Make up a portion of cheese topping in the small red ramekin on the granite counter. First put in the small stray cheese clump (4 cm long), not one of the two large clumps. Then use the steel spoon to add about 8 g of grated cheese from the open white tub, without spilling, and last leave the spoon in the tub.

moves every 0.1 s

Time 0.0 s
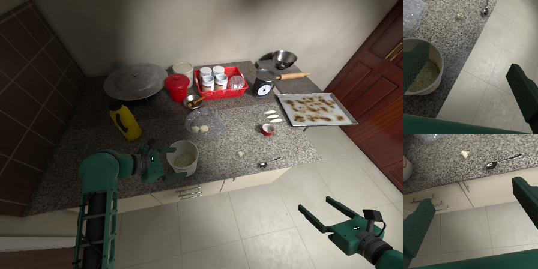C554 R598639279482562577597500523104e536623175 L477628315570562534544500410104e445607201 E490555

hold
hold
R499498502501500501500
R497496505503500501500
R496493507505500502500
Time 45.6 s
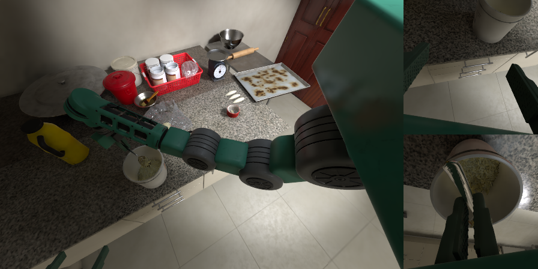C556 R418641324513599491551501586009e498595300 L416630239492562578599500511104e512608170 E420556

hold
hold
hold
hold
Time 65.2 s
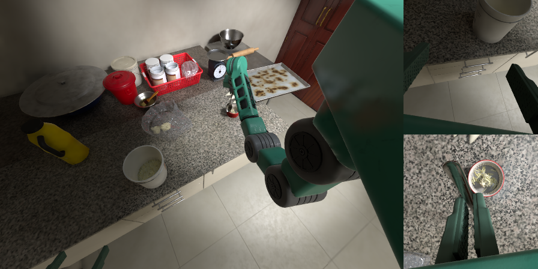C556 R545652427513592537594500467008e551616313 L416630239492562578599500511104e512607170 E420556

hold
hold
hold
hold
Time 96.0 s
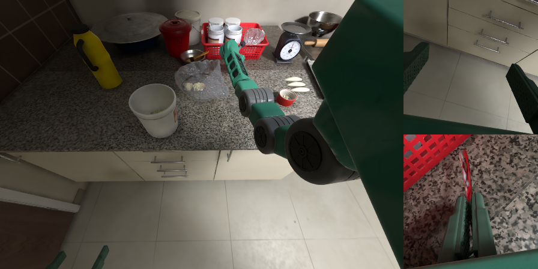C555 R560633483541564565585500447006e549595349 L418629240491562578599500511104e515606171 E420556

R490491484
R495494492
R498496498
hold
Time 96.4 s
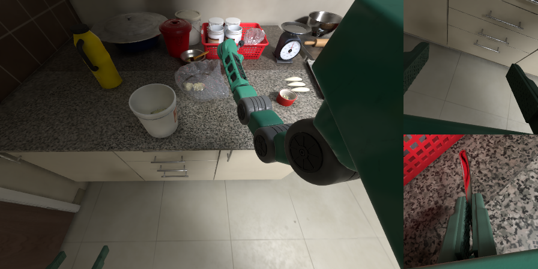C555 R557630479541564565585500447006e548598345 L418629240491562578599500511104e515606171 E420556

hold
hold
R500500500
R500498500 L500498500
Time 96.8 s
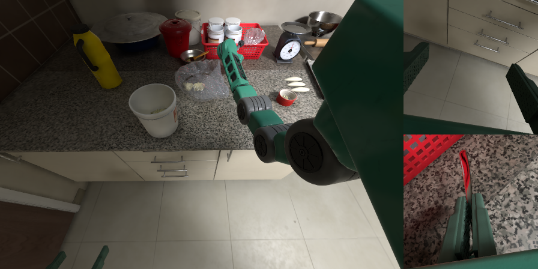C555 R557630479541564565585500447006e548598345 L418629240491562578599500511104e515606171 E420556

R500494500e500496500 L500494500e500492500
R500488500e500490500 L500488500e501485500
R500482500e500484500 L500482500e500481500
R500477500e500481500 L500478500e499481500
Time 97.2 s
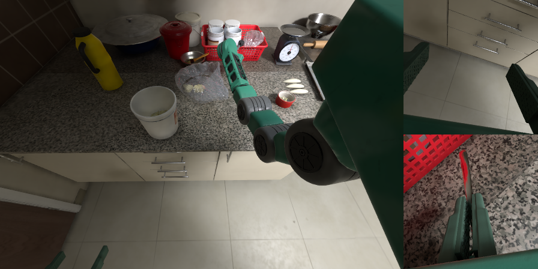C556 R557628479540564565585500448006e549597345 L421627239490562578599500512104e518604172 E420556

R500477500e500480500 L500477500e499481500
R500479500e500480500 L500479500e500481500
R500480500e500480500 L500481500e500480500
R500480500e500480500 L500480500e500480500
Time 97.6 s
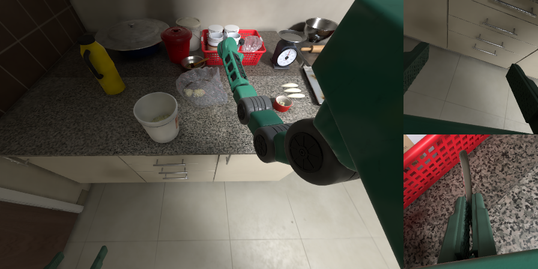C556 R556628476541564565585500447006e547597342 L418626237491562578599500511104e514603169 E420556

R500481500e500480500 L500480500e500480500
R500480500e500480500 L500480501e500480500
R500481500e500481500 L500482500e500481500
R500481500e500481500 L500482500e500481500
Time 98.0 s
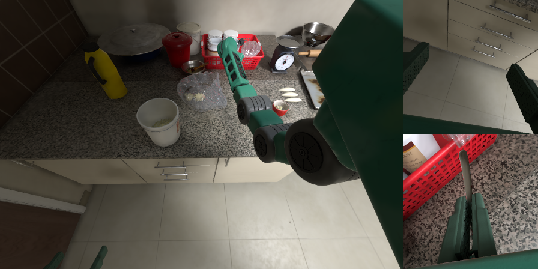C556 R557629478541564565585500447006e548598345 L418628240491562578599500511104e515605171 E420556

R500480500e500481500 L500480500e500480500
R500481500e500481500 L500480500e500481500
R500482500e500482500 L500482500e500482500
R500483500e500482500 L500484500e500482500
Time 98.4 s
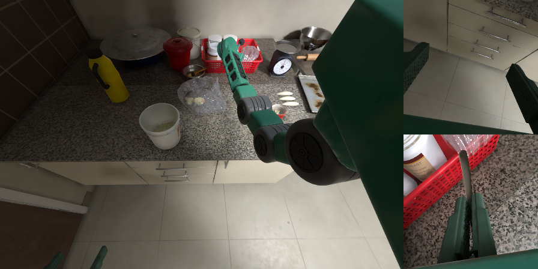C556 R563628477541564565585500447006e554597343 L424626238491562578599500511104e521604170 E420556

R500483500e500482500 L500483500e500482500
R500482500e500482500 L500483500e500482500
R500481500e500482500 L500481500e500482500
R500483500e500482500 L500483500e500483500
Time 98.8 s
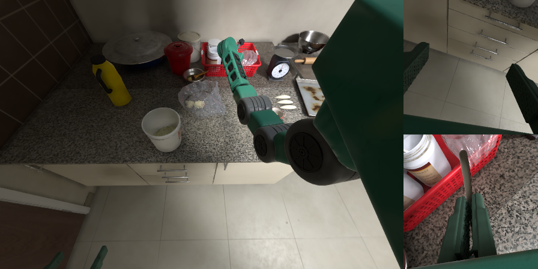C556 R560628478541564565585500447006e550598345 L420627240492562578599500511104e517605171 E420556

R500482500e500482500 L500482500e500482500
R500484500e500482500 L500484500e500483500
R500489500e500484500 L500489500e501485500
R500495500 L500495500
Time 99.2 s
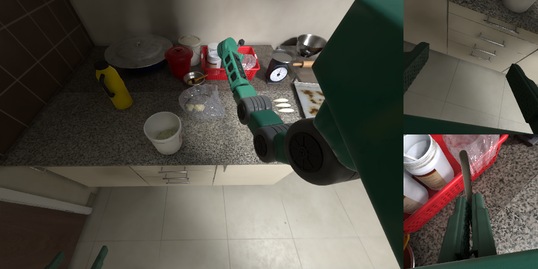C556 R556629480541564565585500447006e547598346 L418628242491562578599500511104e514605173 E420556

R500499500
hold
hold
hold
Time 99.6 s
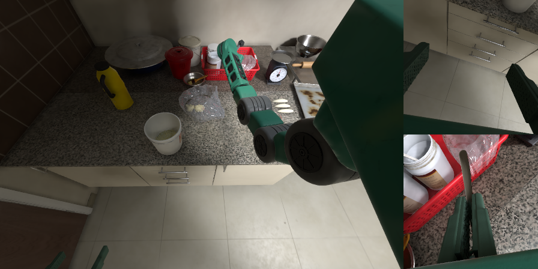C556 R556630480541564565585500447006e547599346 L418629242491562578599500511104e514606173 E420556

hold
hold
hold
hold
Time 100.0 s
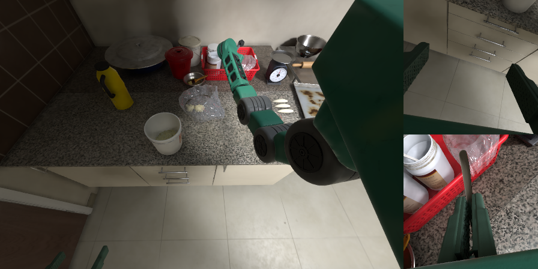C556 R556630480541564565585500447006e547599347 L418629242491562578599500511104e514606173 E420556

hold
hold
hold
hold
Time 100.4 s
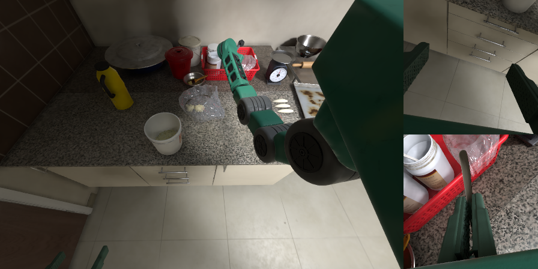C556 R556630480541564565585500447006e547599347 L418629242491562578599500511104e514606173 E420556

hold
hold
hold
hold
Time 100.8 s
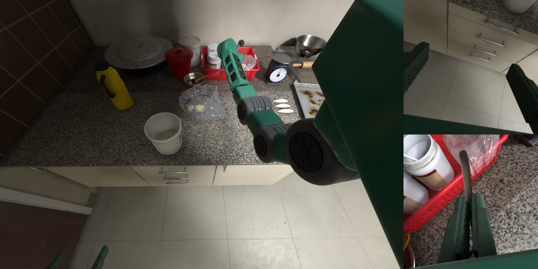C556 R556630480541564565585500447006e547599347 L418629242491562578599500511104e514606173 E420556

hold
hold
hold
hold
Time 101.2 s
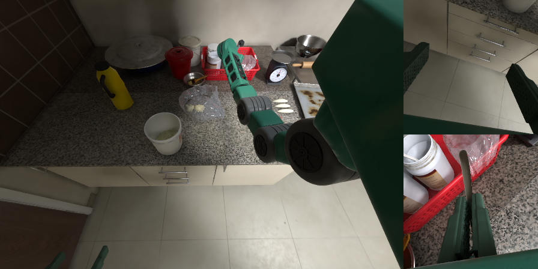C556 R556630480541564565585500447006e547599347 L418629242491562578599500511104e514606173 E420556

hold
hold
hold
hold
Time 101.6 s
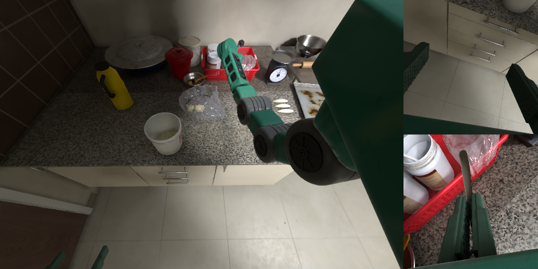C556 R556630480541564565585500447006e547599347 L418629242491562578599500511104e514606173 E420556

hold
hold
hold
hold
